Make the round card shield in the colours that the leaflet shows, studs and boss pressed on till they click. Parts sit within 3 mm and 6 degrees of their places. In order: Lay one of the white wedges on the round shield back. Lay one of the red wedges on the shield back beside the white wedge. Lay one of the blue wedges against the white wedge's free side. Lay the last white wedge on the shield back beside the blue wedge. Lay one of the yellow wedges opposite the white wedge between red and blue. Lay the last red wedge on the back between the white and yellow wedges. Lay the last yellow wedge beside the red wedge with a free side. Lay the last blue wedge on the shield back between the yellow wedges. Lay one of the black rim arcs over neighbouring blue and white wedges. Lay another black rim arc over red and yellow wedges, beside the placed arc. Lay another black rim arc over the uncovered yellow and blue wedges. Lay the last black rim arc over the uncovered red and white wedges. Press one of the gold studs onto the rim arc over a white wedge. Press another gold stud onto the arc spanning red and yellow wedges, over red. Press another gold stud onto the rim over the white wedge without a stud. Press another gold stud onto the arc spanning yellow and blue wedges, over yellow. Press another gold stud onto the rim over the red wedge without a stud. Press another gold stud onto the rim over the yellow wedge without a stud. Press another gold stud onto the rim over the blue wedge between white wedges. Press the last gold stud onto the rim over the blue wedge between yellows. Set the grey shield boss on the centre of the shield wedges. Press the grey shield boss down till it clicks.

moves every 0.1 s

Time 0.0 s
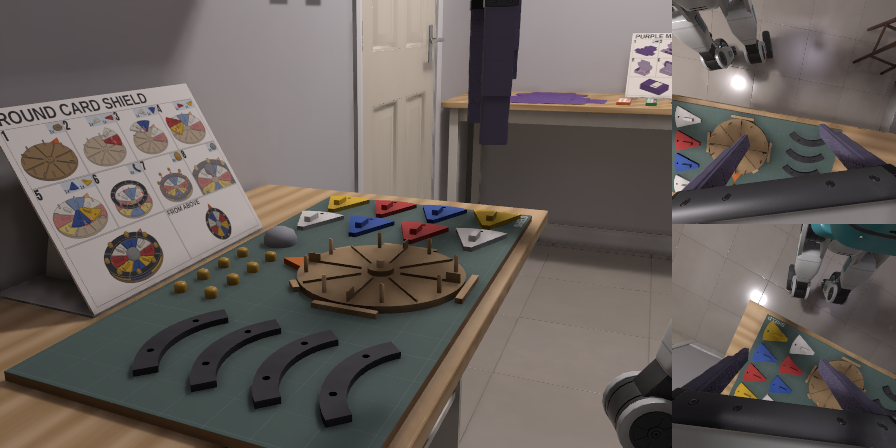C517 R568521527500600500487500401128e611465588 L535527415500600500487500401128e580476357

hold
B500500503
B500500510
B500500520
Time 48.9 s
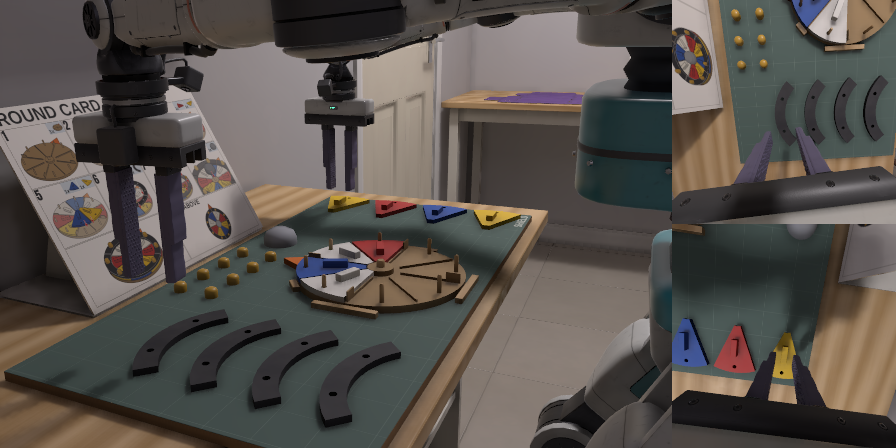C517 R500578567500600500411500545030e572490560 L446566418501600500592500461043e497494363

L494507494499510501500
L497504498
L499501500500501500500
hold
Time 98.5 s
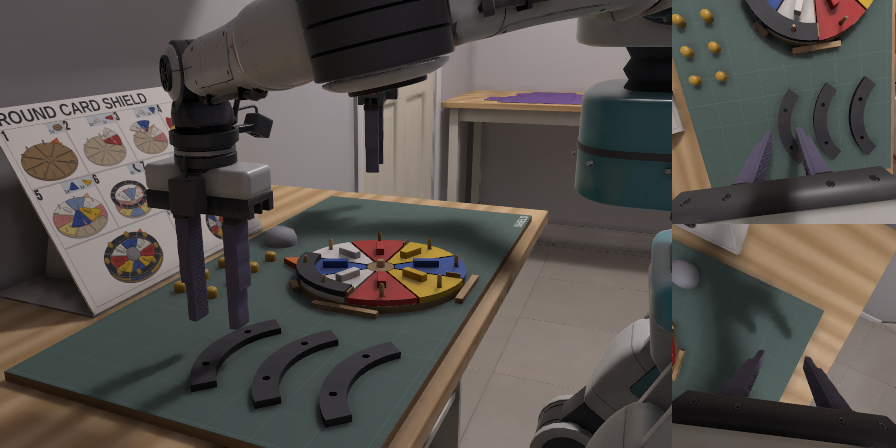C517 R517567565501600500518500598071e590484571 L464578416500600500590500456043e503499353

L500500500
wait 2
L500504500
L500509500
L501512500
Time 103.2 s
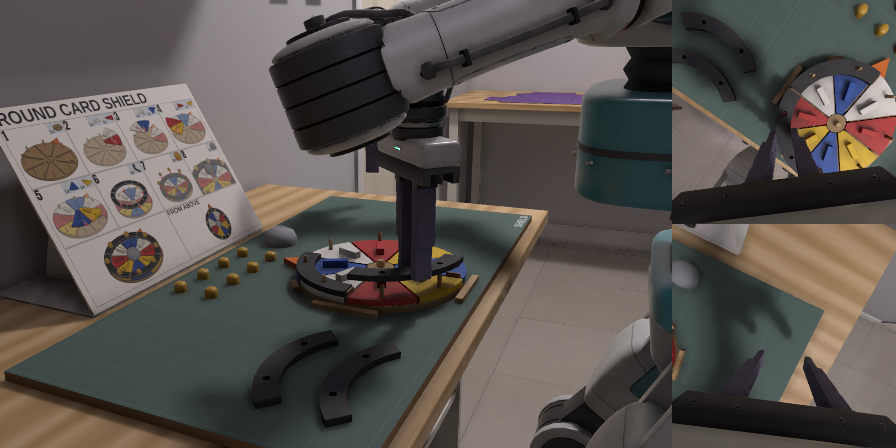C517 R517567565501600500518500598071e590484571 L521576444500600500467500594026e498511372

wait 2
L499501500
L499502500
L500504500
L500505500
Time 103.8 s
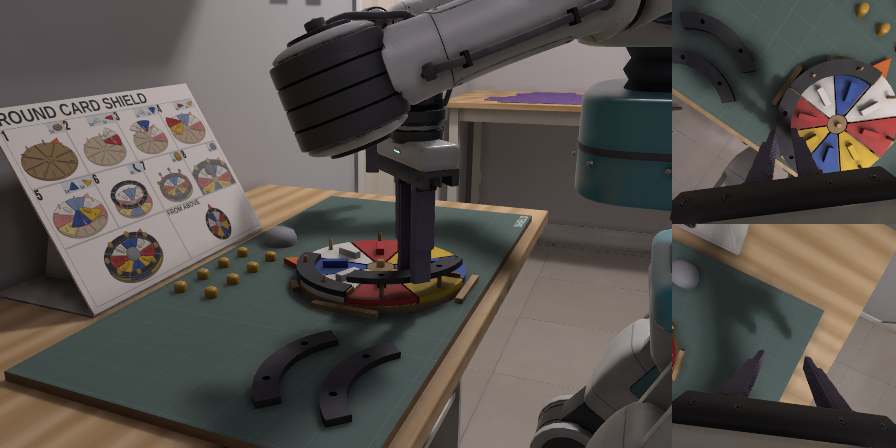C517 R517567565501600500518500598071e590484571 L521577444500600500467500594026e498512372

L500505501
L501505500e500500500
L501505500e500500500
L500505500e500500498
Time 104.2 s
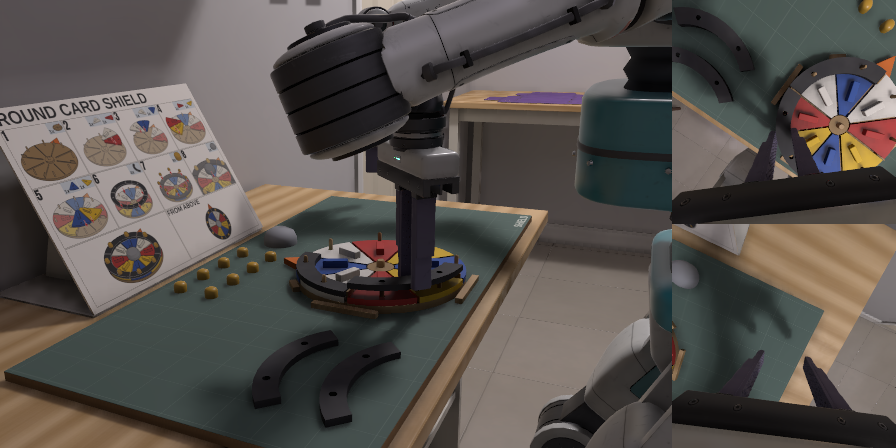C517 R517567565501600500518500598071e590484571 L521579444500600500467500594026e498512372

L500505500
L499505500
L500505500
L500505500
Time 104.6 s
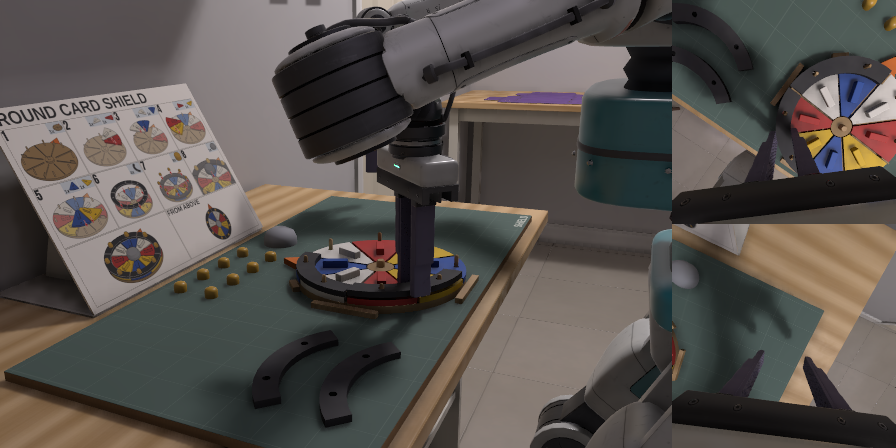C517 R517567565501600500518500598071e590484571 L521582444500600500467500594026e498513372

L500504500
hold
hold
L500500500500500500511
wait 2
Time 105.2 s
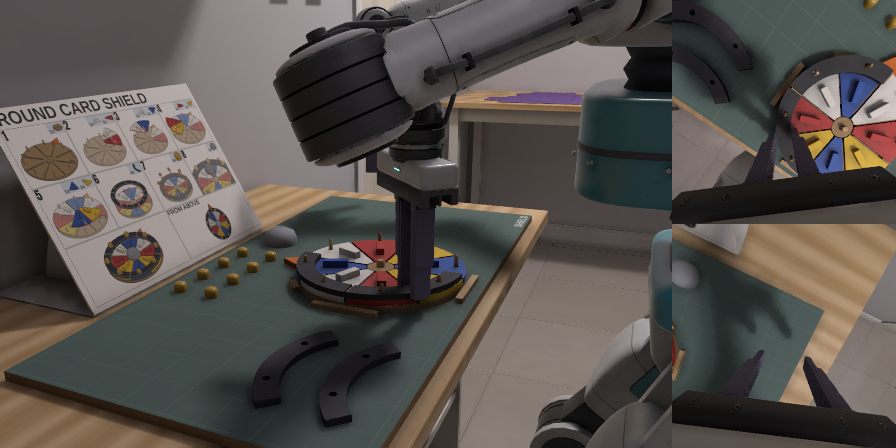C517 R517567565501600500518500598071e590484571 L521582444500600500467500594026e498513372

hold
hold
hold
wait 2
L500490500
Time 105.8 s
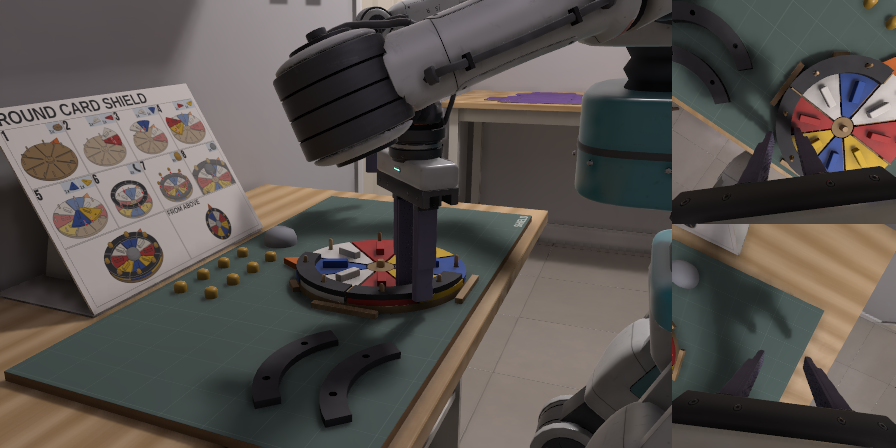C517 R517567565501600500518500598071e590484571 L521582444500600500467500594037e498513372

L499479498500500500506
L495478489500495500500
L489483478500489500500
L482488465500482500500
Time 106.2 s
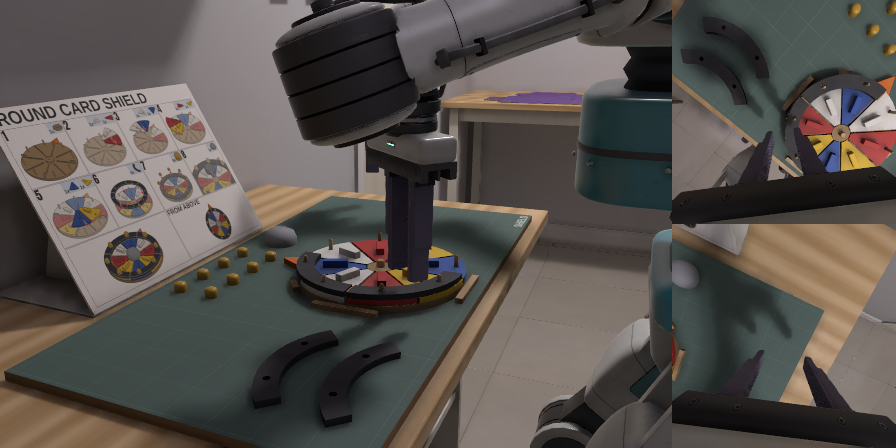C517 R517567565501600500518500598071e590484571 L517573437500600500456500590043e499509366

L477493455500477500500
L475497451500476499500
L475500451500476500500
L476504452499476500500
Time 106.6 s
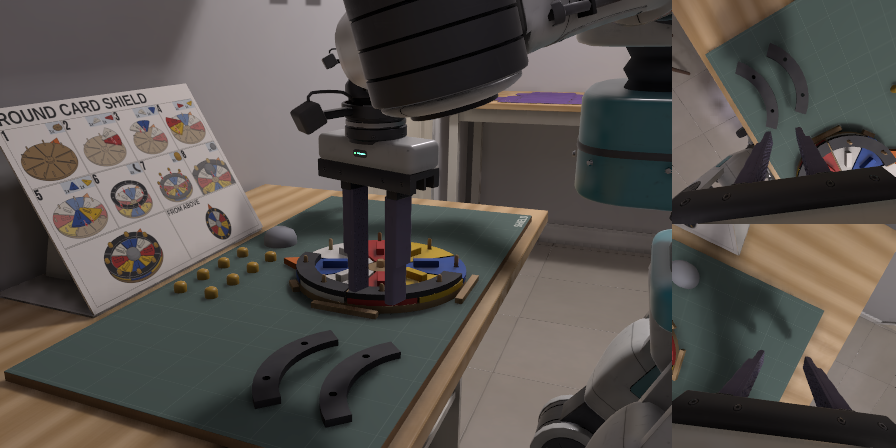C517 R517567565500600500518500598071e590484571 L506572416500600501427499568043e510501343

L477506455499477500500
L480508463499481500500
L485510472500486500500
L491510482500491500500
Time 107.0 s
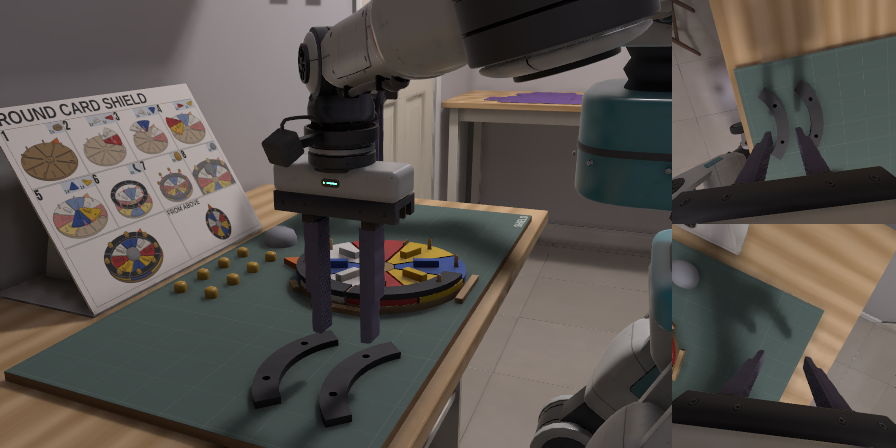C517 R517567565500600500518500598071e590484571 L498576401500600501411500546043e521495331

L495509490499496501500
L498506497499499501500
hold
L500500500500500500500
hold
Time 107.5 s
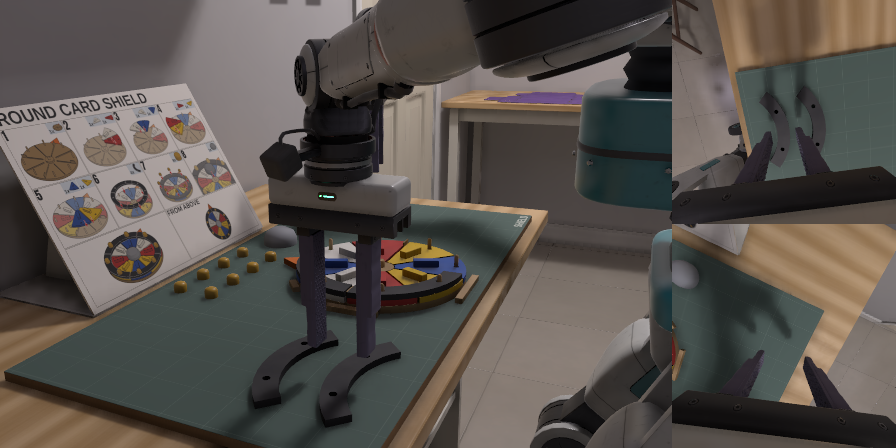C517 R517567565501600500518500598071e590484571 L497578400500600500410500544043e522495330

hold
hold
L500504500
L501509500
L501512500
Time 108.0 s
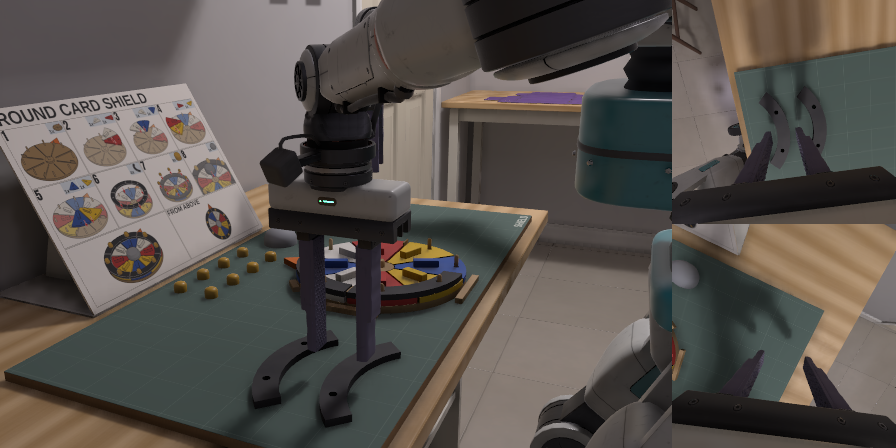C517 R517567565501600500518500598071e590484571 L497580400500600500410500544043e522495331

L501512500
L500514499500499500500
L500515500
L500509500
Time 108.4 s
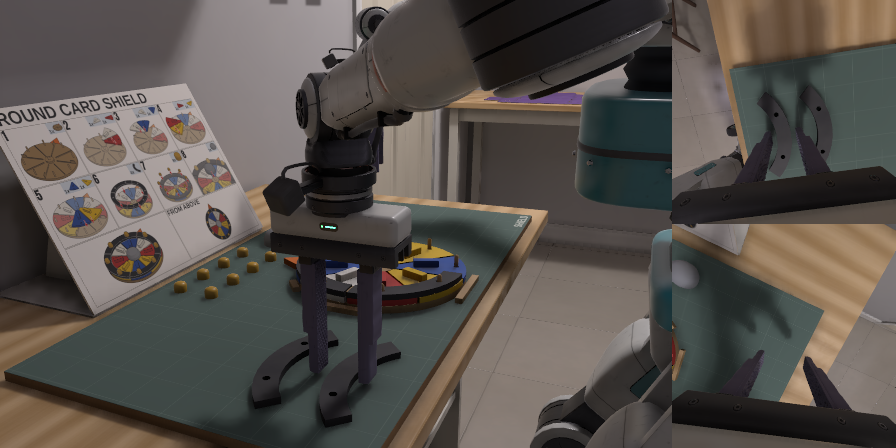C517 R517567565501600500518500598071e590484571 L498586400500600500410500544043e521497331

L500503500
hold
L500500500500500500480
hold
hold
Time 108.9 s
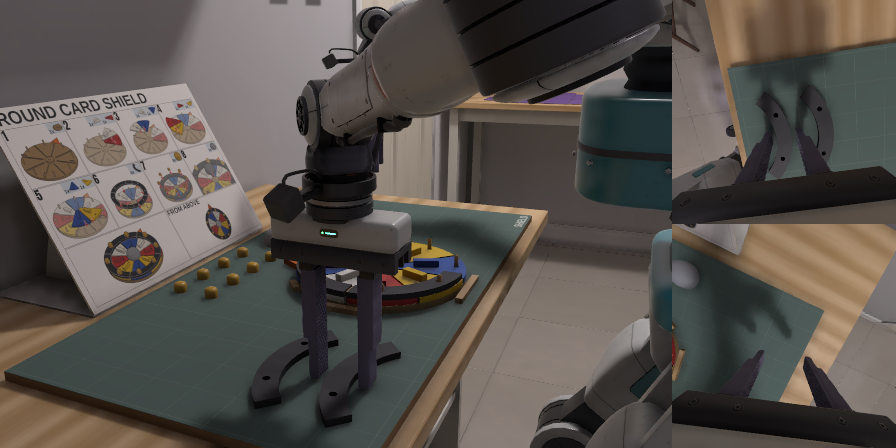C517 R517567565501600500518500598071e590484571 L497587400500600500410500544043e521497332

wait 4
L500500500500500500496
hold
hold
L500485500
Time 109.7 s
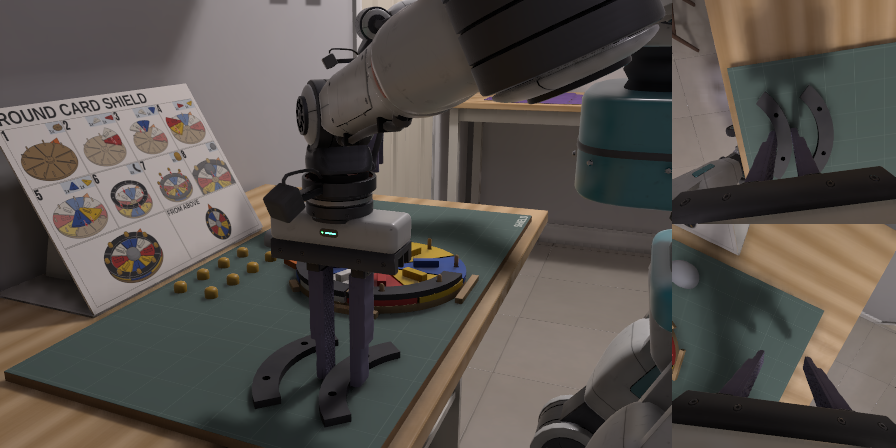C517 R517567565501600500518500598071e590484571 L497587400500600500410500544026e521497332

L501472501500501500500
L503473506500506500500
L507481514500513500500
L513486528500524500500e481505517
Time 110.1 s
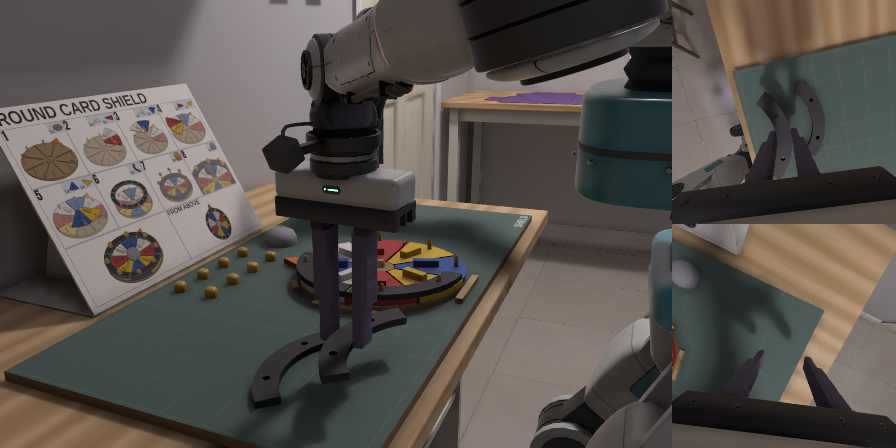C517 R517567565501600500518500598071e590484571 L499576403500600500415499552026e521496332

L519488540500533500500
L521490545500538500500
L522494545500539499500
L522496544500538499500
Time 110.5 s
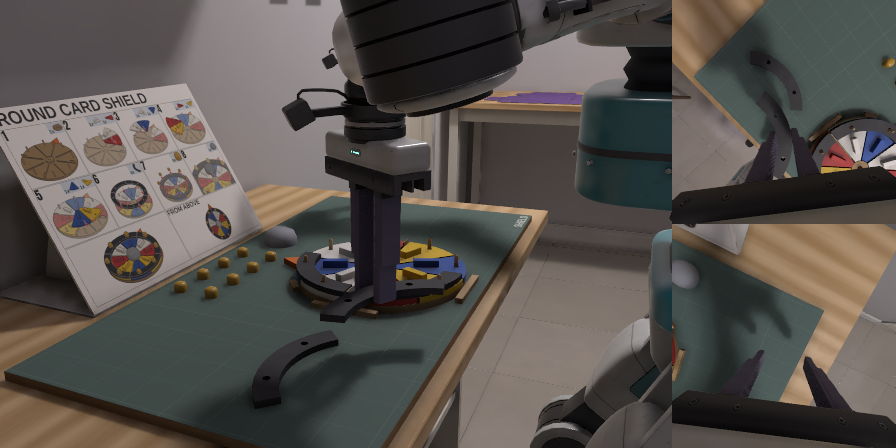C517 R517567565501600500518500598071e590484571 L508572421500600500455500589026e508501346

L522497544500538500500
L522498545501538500500e475508551
L522499545501538500500
L522499545501538500500
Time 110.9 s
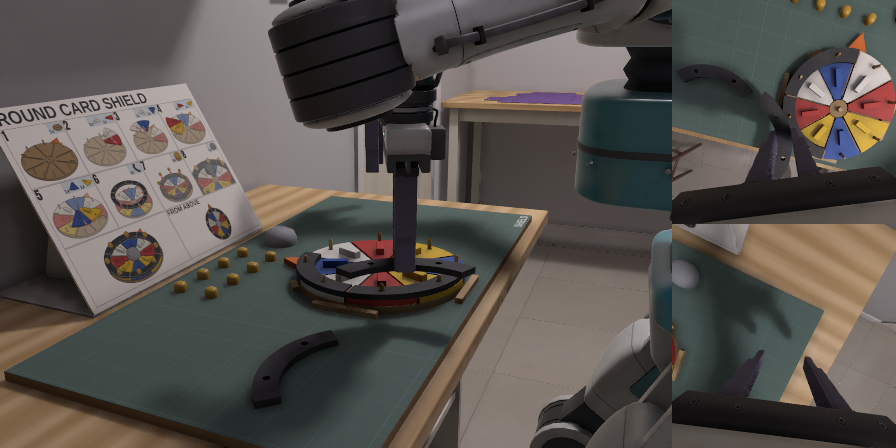C517 R517567565501600500518500598071e590484571 L518571440500600500512500599026e497506369

L522500545500538500500
L521501545500538500500
L521503544501538499500
L521504543501536499500
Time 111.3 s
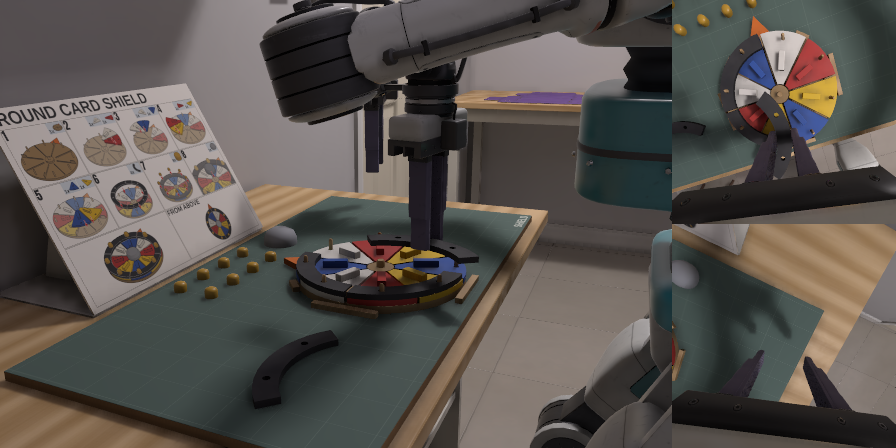C517 R517567565501600500518500598071e590484571 L528571460500600499565501576026e494508394

L520505540501534500500
L517505535501529500500
L513507527501523500500
L508507518501516500500
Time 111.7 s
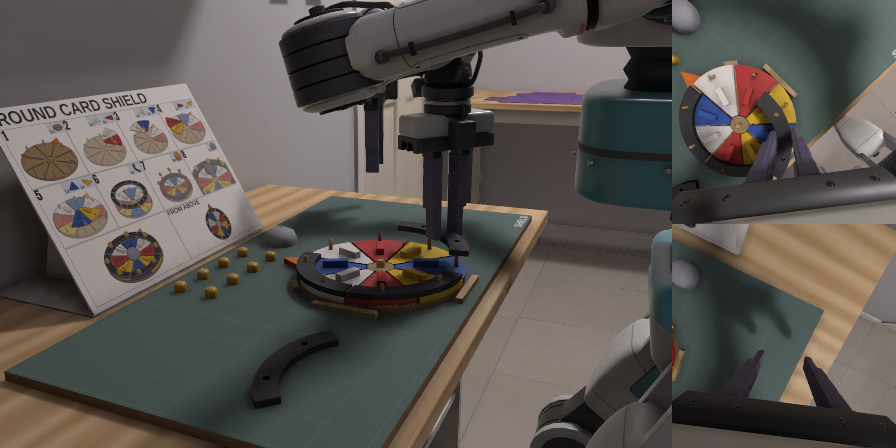C517 R517567565501600500518500598071e590484571 L536574475500600499591500540026e497509412

L505507510501509500500
L502505504
hold
L500500500500500500500
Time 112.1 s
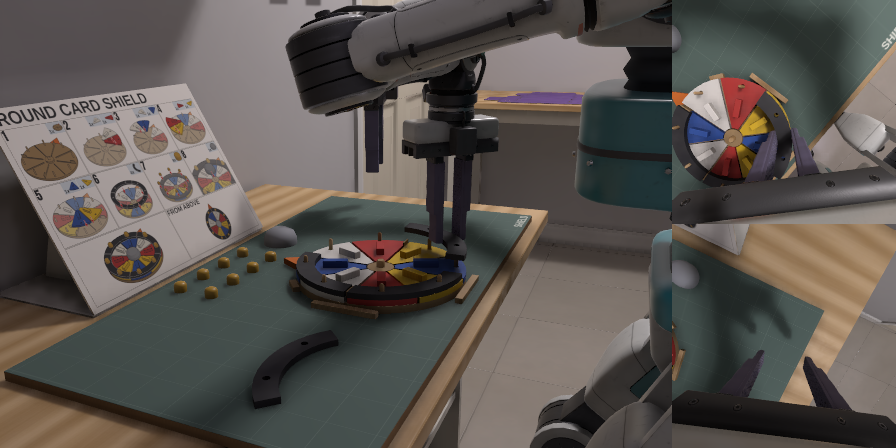C517 R517567565501600500518500598071e590484571 L538576478500600500594500533026e498509414

hold
hold
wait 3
L499502499
L499504499
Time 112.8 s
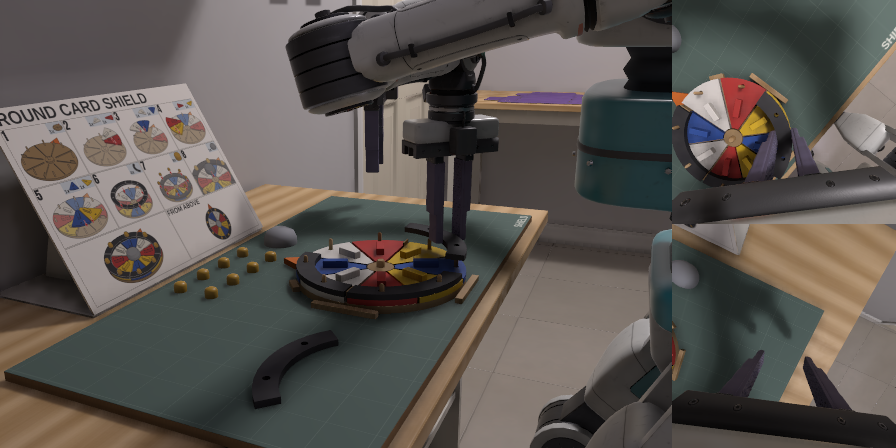C517 R517567565501600500518500598071e590484571 L537576478500600500595500533026e498510414

L500505500
L501505500
L501505500
L500505500
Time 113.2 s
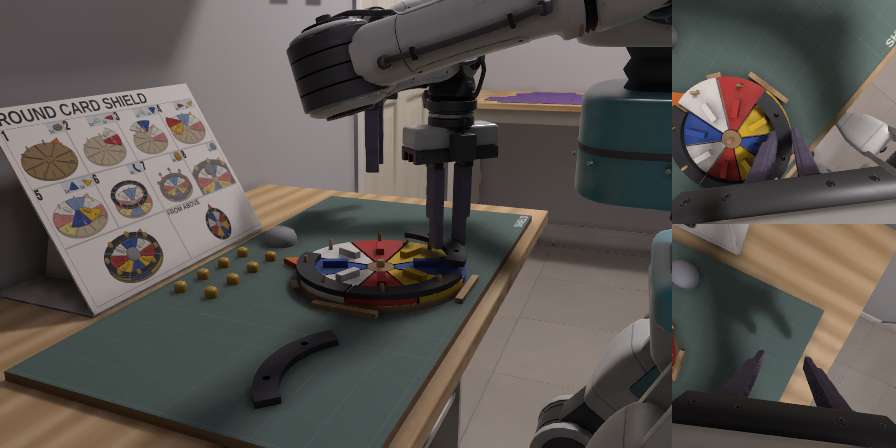C517 R517567565501600500518500598071e590484571 L538578478500600500595500533026e498511414

L500505500
L500505500
L500505500
L500504500
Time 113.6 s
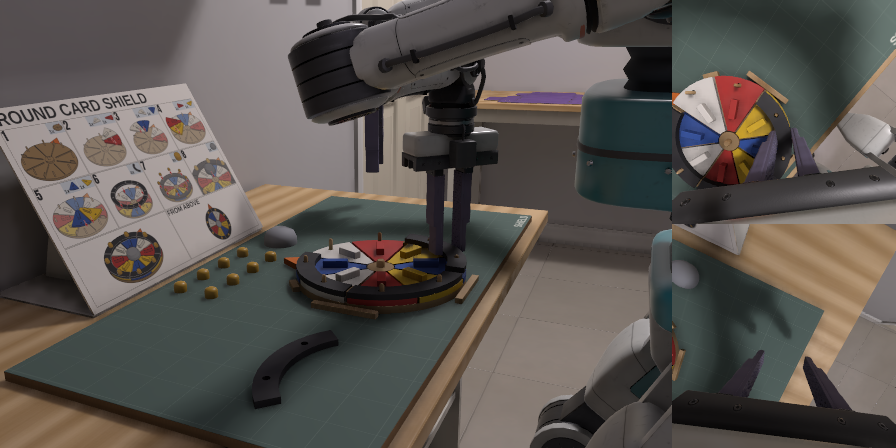C517 R517567565501600500518500598071e590484571 L538581478500600500595500533026e498512414

L500504500
L500504500
hold
hold
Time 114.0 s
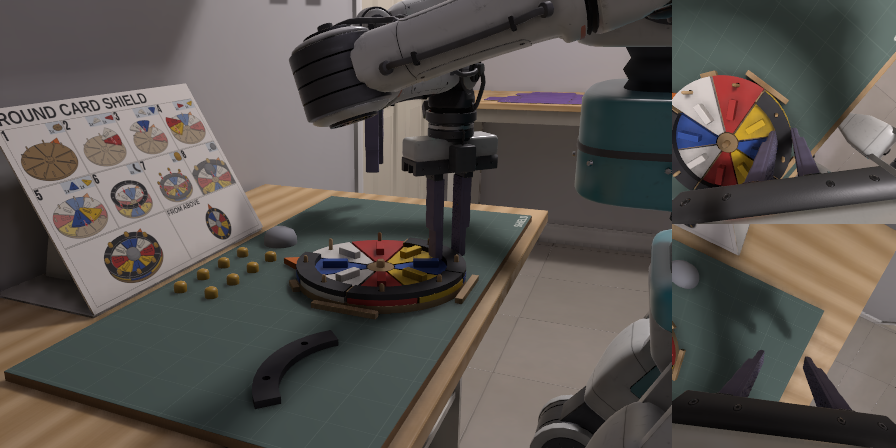C517 R517567565501600500518500598071e590484571 L538582478500600500594500533026e499512413

L500500500500500500511
hold
hold
hold
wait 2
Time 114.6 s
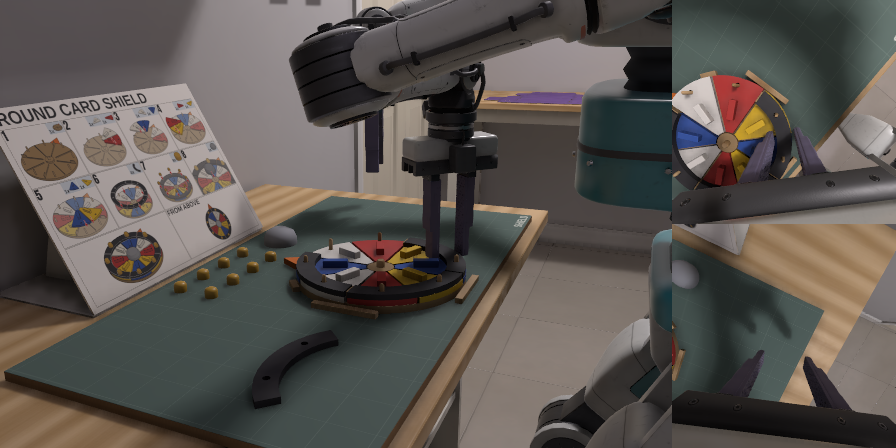C517 R517567565501600500518500598071e590484571 L538582478500600500594500533037e499512413

L500490500
L499480499500501500506
L494480493500503500500
L487485484500505500500
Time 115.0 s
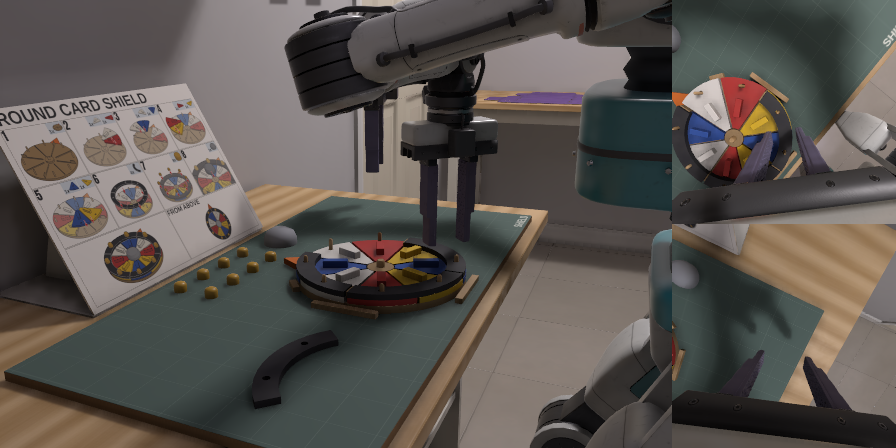C517 R517567565500600500518500598071e590484571 L537576476500600500595500531043e497509412

L478490473500508500500
L472492464500511499500
L469495460499513499500
L468497460499513500500
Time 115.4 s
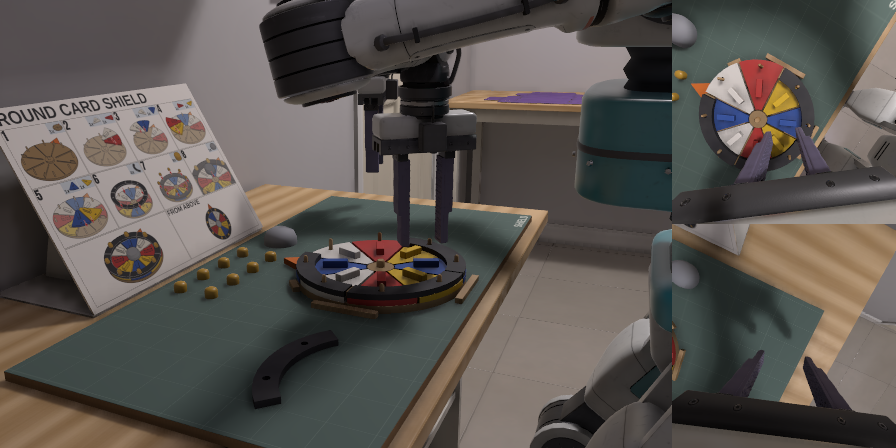C517 R517567565500600500518500598071e590484571 L525572462500600500599500516043e493505394

L469498460500513500500
L469499459500513500500
L468500459499513500500
L468500460499513501500e512488456
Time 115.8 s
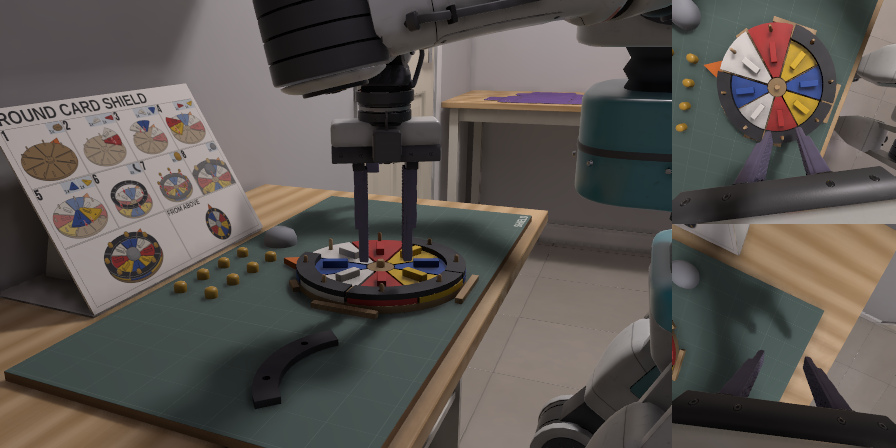C517 R517567565500600500518500598071e590484571 L512572447501600501600499498043e495500371

L468501460500513501500e515487458
L469502460500513500500
L468503460499513500500
L468504460499513500500
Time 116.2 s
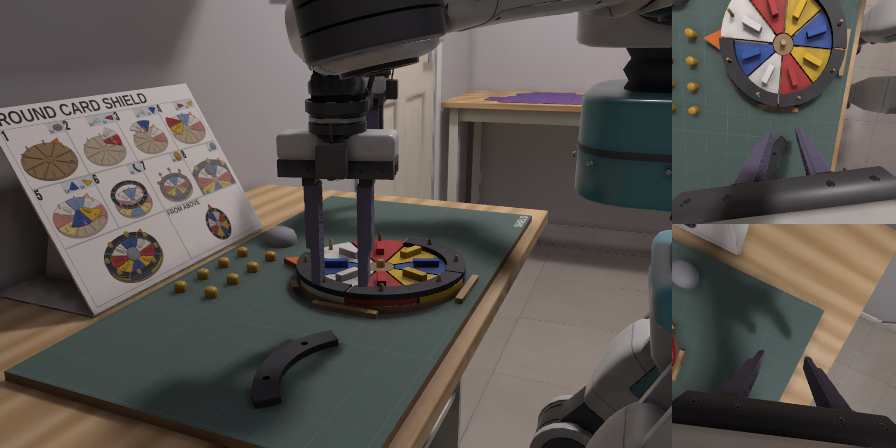C517 R517567565501600500518500598071e590484571 L496572427500600500597500476043e502496353

L471505462500512500500
L473506465500511500500
L477507472499510501500
L483508478499508501500
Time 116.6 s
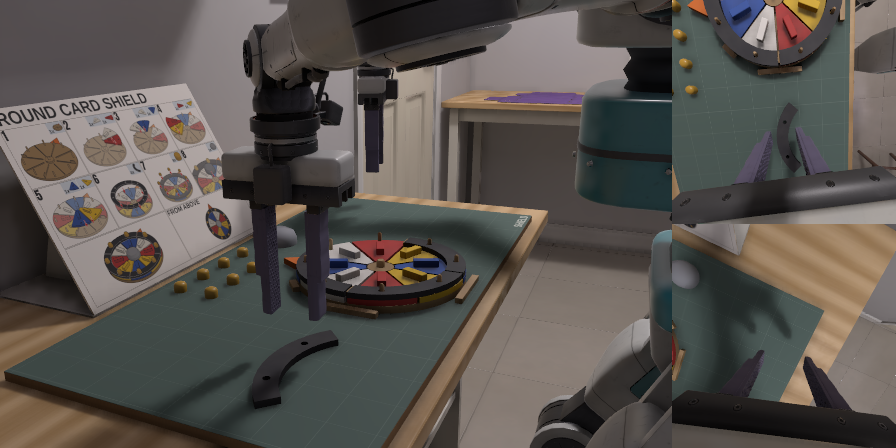C517 R517567565500600500518500598071e590484571 L484575412500600500592500460043e509495343

L489508486500505500500
L493507492500502500500
hold
hold
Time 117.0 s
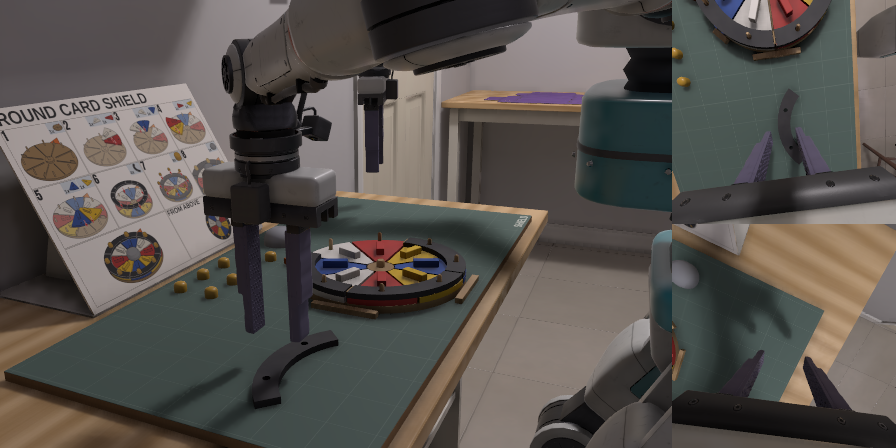C517 R517567565501600500518500598071e590484571 L480578408501600500590500456043e511495341

hold
L500500500
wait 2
L500505500
L501509500
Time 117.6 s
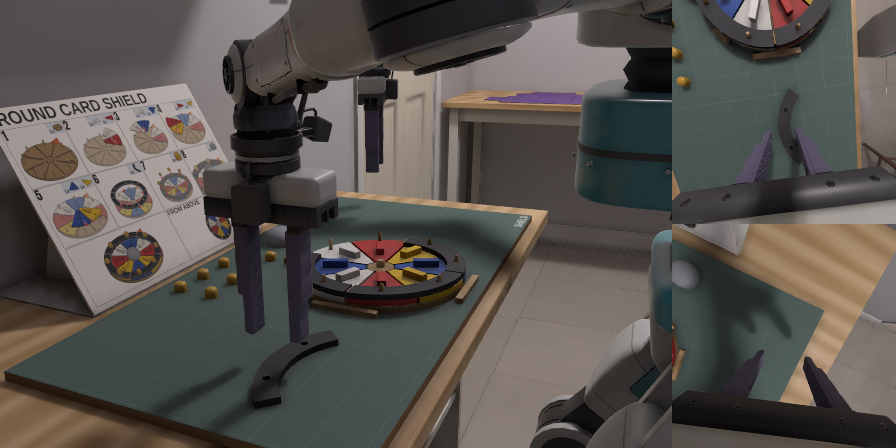C517 R517567565501600500518500598071e590484571 L480579408500600500590500456043e511495341

L501512500
L500513500
L500514499
L500515500
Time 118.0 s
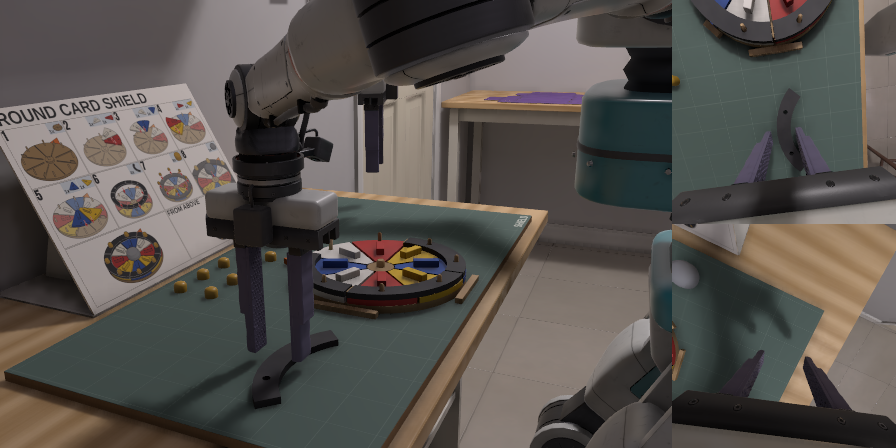C517 R517567565501600500518500598071e590484571 L481584408500600500590500456043e510497342

L500510500
hold
hold
L500499500500501501480
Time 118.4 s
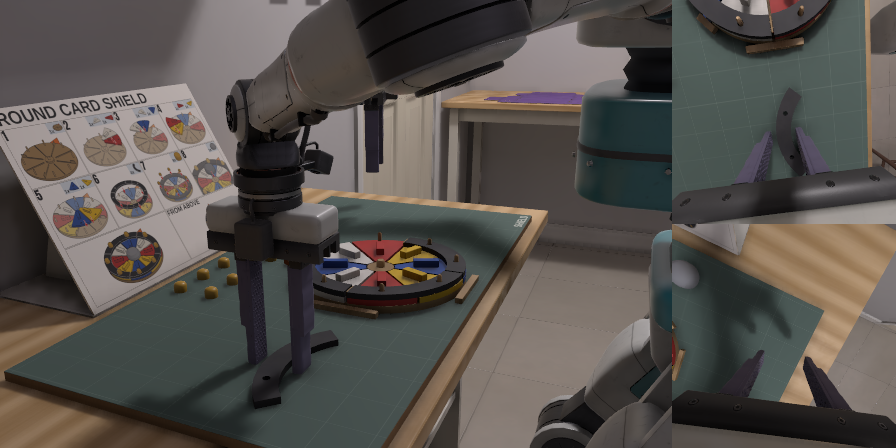C517 R517567565501600500518500598071e590484571 L481587408500600500590500456043e510498342

hold
L500500500500500500500
L500500500
hold
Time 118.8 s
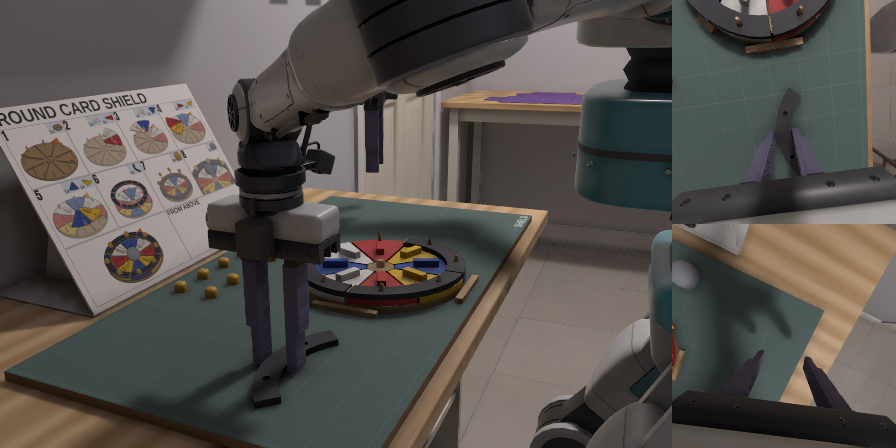C517 R517567565501600500518500598071e590484571 L481587408500600500590500456026e510498342

hold
hold
hold
L500485500
L500472501
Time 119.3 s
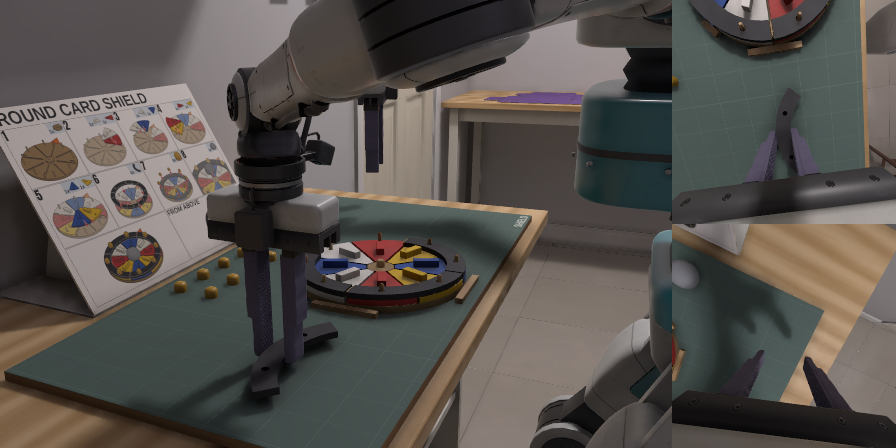C517 R517567565501600500518500598071e590484571 L480582408499600500590501456026e510497342

L501474505500501500500e498490501
L503483513500503500500
L507487528500507500500
L511488542500511500500
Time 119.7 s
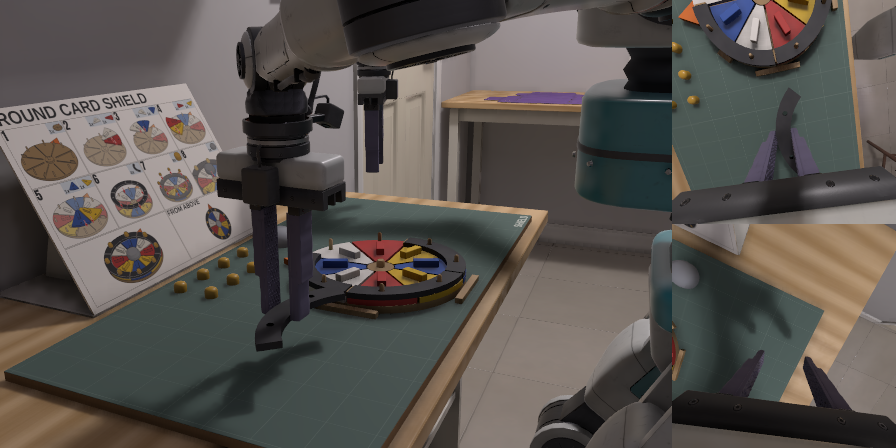C517 R517567565501600500518500598071e590484571 L483575417499600500586501449026e508494345

L512490549500513500500
L512492551500513499500
L512495551500513499500
L512497551501513500500
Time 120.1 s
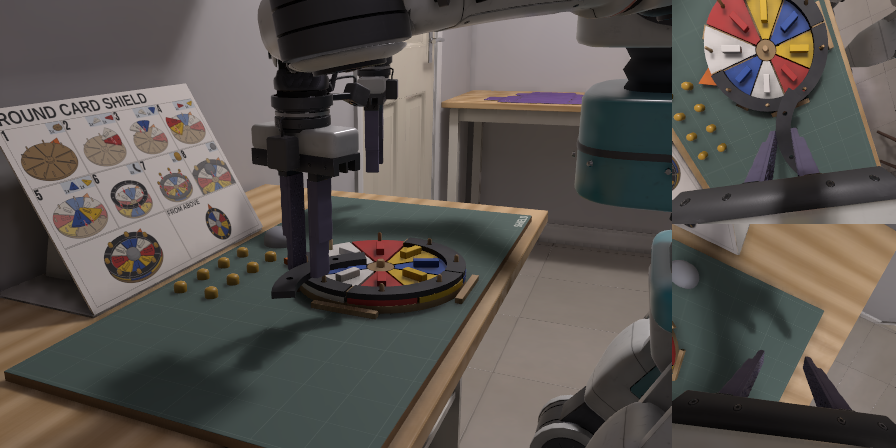C517 R517567565501600500518500598071e590484571 L489572439500600499574499433026e498496363

L513498550501513501500e484499547
L512498550500513500500e487500548
L512499551501513500500e491503549
L513501551501513500500
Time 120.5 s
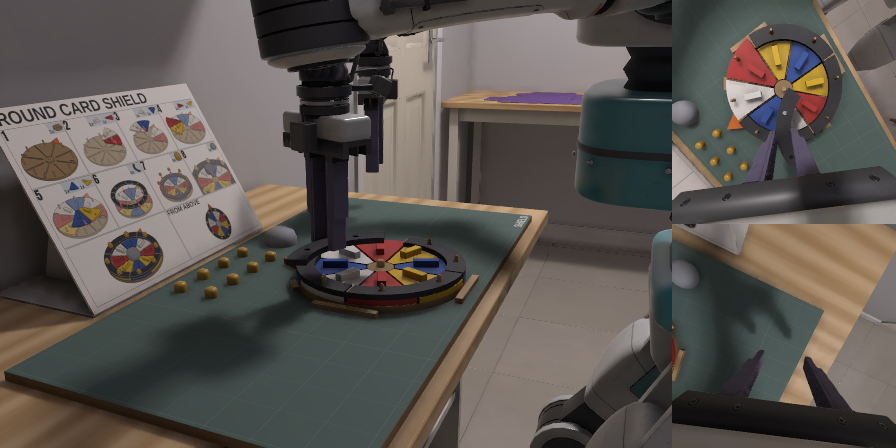C517 R517567565501600500518500598071e590484571 L495571461500600500559500419026e492497384

L512502550501513501500
L512502550501513500500
L511504548501513500500
L510505544501512500500
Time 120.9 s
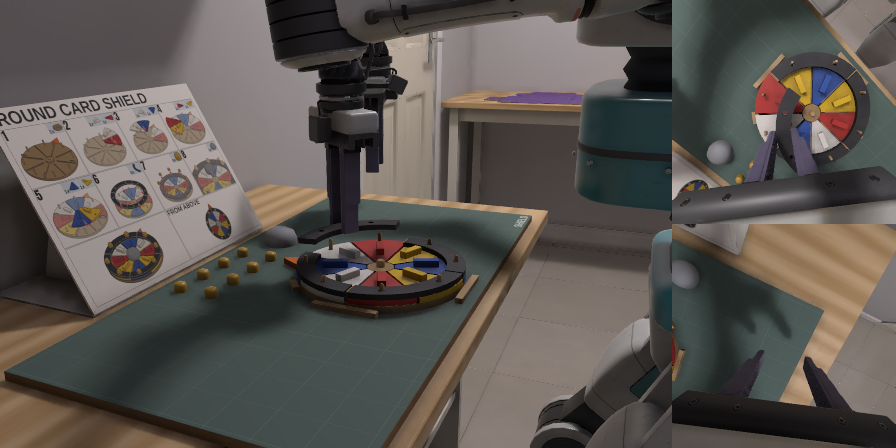C517 R517567565501600500518500598071e590484571 L501572483500600500542500409026e493499406

L509506536500509501500
L507507528500507501500
L504508518501505500500
L502507510501503500500
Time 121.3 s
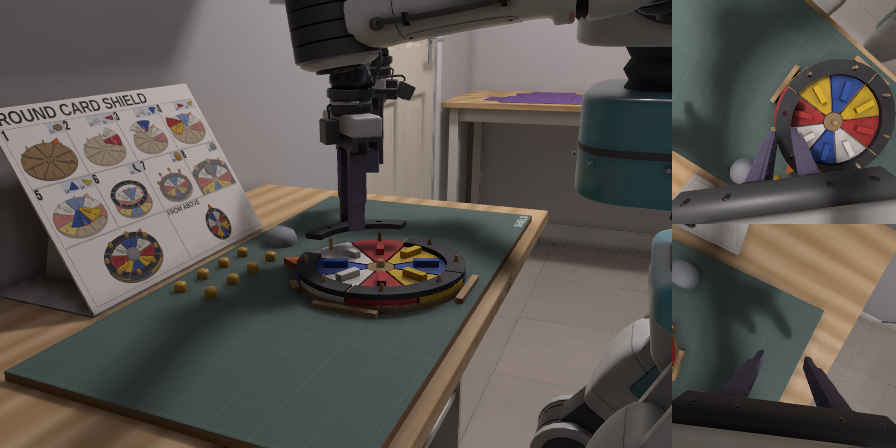C517 R517567565501600500518500598071e590484571 L503576493500600500533500406026e497500419

L501504504
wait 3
L500500500
hold
hold
L500501500
